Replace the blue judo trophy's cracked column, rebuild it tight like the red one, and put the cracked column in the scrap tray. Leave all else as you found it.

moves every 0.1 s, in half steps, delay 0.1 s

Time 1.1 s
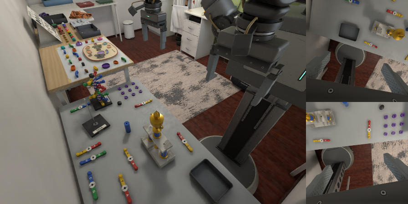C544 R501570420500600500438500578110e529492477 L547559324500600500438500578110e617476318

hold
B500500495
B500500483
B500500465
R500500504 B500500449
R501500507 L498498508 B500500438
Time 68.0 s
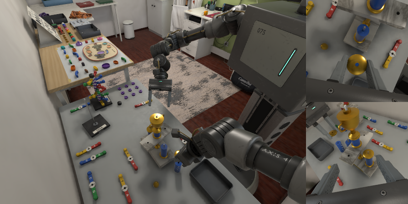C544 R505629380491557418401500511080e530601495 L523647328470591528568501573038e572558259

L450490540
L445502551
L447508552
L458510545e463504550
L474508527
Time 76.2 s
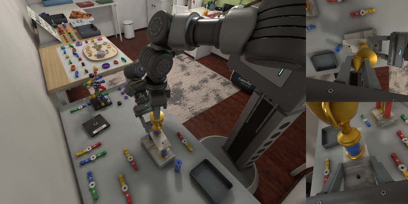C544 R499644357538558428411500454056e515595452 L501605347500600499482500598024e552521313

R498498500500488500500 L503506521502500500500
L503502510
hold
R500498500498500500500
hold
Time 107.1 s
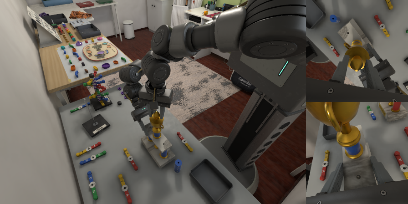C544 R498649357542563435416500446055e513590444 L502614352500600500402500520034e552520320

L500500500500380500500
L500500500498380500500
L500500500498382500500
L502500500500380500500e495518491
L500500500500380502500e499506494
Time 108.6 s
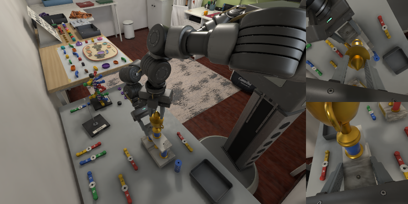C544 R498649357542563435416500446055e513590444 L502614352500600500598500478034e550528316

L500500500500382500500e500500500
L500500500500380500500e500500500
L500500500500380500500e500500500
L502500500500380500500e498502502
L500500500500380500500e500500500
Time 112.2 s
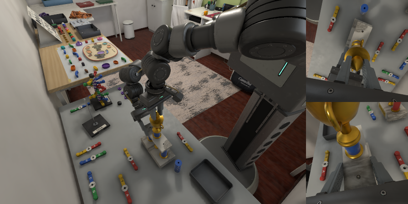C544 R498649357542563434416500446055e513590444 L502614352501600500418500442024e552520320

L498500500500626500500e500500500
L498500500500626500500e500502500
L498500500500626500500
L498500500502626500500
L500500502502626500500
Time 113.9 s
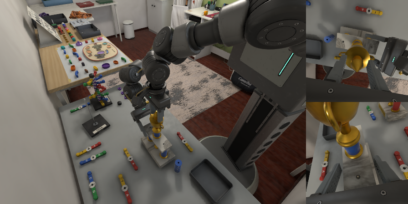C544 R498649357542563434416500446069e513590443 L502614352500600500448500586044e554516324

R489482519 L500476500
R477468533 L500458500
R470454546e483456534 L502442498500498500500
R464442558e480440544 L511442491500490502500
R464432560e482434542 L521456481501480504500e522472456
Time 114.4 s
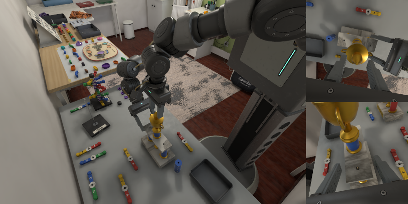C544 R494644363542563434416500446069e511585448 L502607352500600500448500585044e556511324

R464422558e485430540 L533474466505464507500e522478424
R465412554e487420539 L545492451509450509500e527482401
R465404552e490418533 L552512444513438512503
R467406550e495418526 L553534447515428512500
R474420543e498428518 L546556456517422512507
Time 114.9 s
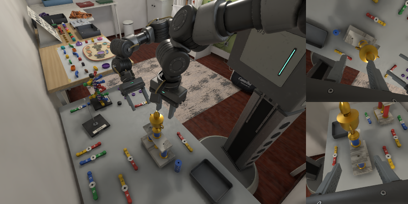C544 R484623378542563434416500446069e508567459 L510602343492600504422492562044e563505305

R479440534e499446510 L537580463521418511500
R487466521e500470502 L528594469525418509505
R493486507 L524602473527420508500
R498496500 L521602477529422508504
L521602477529424506500
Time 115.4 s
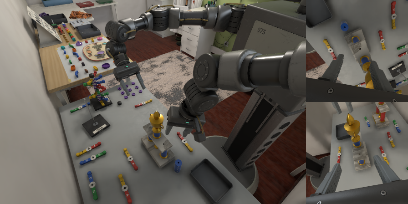C544 R480610385542563434416500446069e507555461 L520621333478597512403478495056e564521281

L521602479532424504505
L521600479534426504500e518608440
L523600477536430503504e526608443
L521594477536434503500
L517578480532444502500
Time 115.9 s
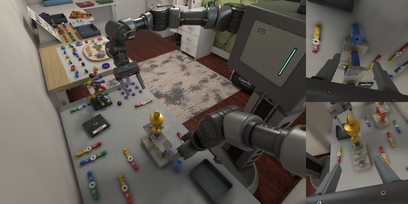C544 R480610385542563434416500446069e507555461 L525647328463591520428486432069e567547266

L512556485524460501500
L507532493514478500500
L502514498506490501500
L500502502
hold
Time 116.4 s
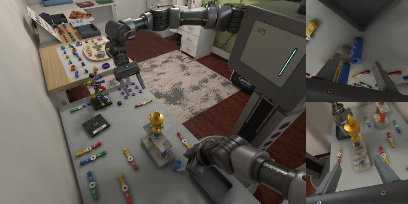C544 R480610385542563434416500446069e507555461 L528660324456587523453500412069e574564258

hold
L493514505500500500488
L487526508500500500477
L482534512
L483530510500502500490
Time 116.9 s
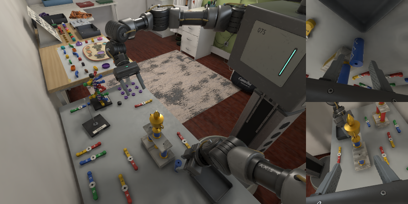C544 R480610385542563434416500446069e507555461 L526663326456587523454500411047e573566259

L489522507
L496512503500500500472
hold
hold
hold
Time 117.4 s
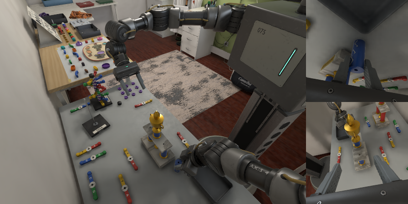C544 R480610385542563434416500446069e507555461 L524667327456587523453500412029e571570261

L498498500
L500482500
L500464498
L505442491500492500500e501450490
L513436481500480500500e504446488
L520444470500468500500e506452489
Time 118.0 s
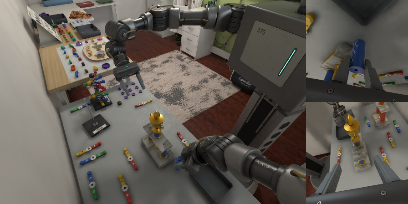C544 R480610385542563434416500446069e507555461 L524659326455587522456500410029e572565260

L525464461500460500500e507468493
L528480455500456500500e503478496
L530490456500454500500
L533494460500454498500e491496509
L537496467498452498500e477500525
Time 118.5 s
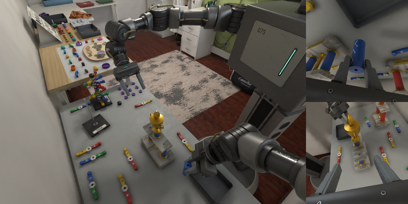C544 R480610385542563434416500446069e507555461 L531652315450587505491501400029e573557259

L538496475498452500500
L541494483498452500500
L544500488498454500500
L543498494498452500500e422470617
L547500498498452500500e424472633
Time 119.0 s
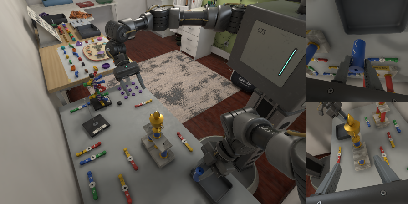C544 R480610385542563434416500446069e507555461 L542651310453587485531501405029e563554270

L548498502498452498500e430468646
L552500507498452498500e441468660
L551498509498452500500e456476654
L549500509498458500500e472490617
L541500507498464500500e486502579
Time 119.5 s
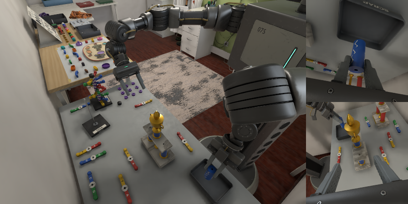C544 R480610385542563434416500446069e507555461 L554651312462587467567501425029e548547305

L524500505e493502541
L512502504500492500500
L502500500
hold
hold
L498518500
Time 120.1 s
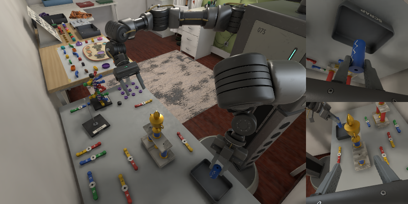C544 R480610385542563434416500446069e507555461 L558651312467586462575500434029e546548316

L496538499500500498500
L494556499
L494560501
L496552501
L500538502
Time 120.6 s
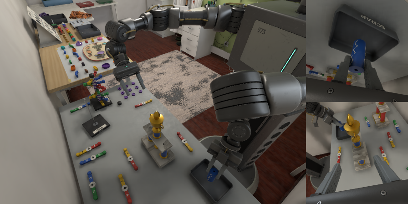C544 R480610385542563434416500446069e507555461 L557661312468587462575499434029e546557313

L500524500
L500514500500500500519
hold
hold
hold
hold
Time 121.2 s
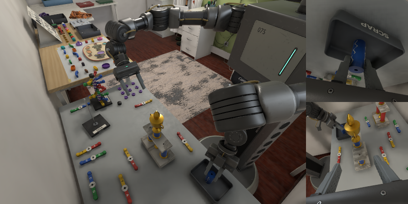C544 R480610385542563434416500446069e507555461 L556666312468587462575499434029e546563312

hold
hold
hold
L502496500
L505486505
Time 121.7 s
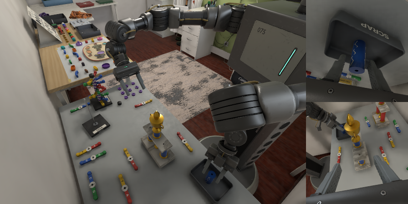C544 R480610385542563434416500446069e507555461 L556667312468587462575499434048e546563312

L511472511
L515454520e496462546
L518440531500500500505e494448562
L511434540
L498434548500498500510
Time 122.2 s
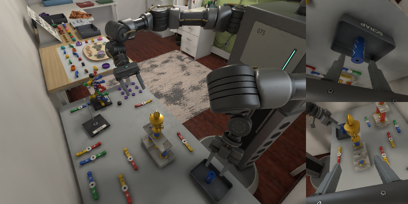C544 R480610385542563434416500446069e507555461 L560657317468587462575499434053e545556320

L478436558
L467436566500500500507
L465440568
L468446562500500500503
L474458547
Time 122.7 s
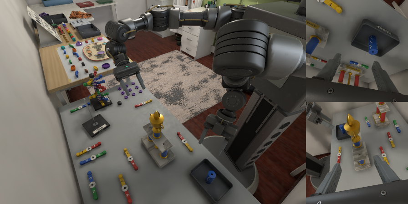C544 R480610385542563434416500446069e507555461 L553640333468587462576500435070e547537331

L482472532
L490486515
hold
hold
hold
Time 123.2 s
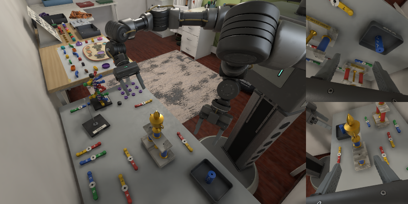C544 R480610385542563434416500446069e507555461 L550635338468587462576500435070e549530333

hold
hold
hold
hold
hold
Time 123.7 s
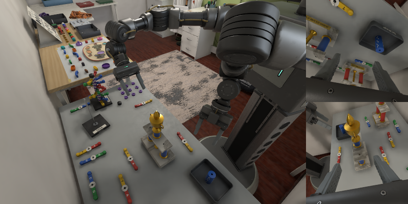C544 R480610385542563434416500446069e507555461 L550635338468587462576500435070e549530333

hold
hold
hold
hold
hold
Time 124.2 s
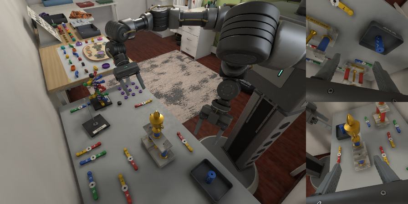C544 R480610385542563434416500446069e507555461 L550635338468587462576500435070e549530333

done
